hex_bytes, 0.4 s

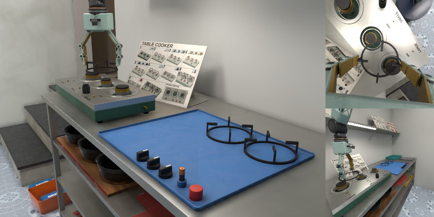R -301 258 1523, 1 100 0, -98 1 20, 157. Base. Camera 427, 0 30 95, 100 0 0

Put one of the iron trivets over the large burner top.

661AFB92D80580581229B800800800
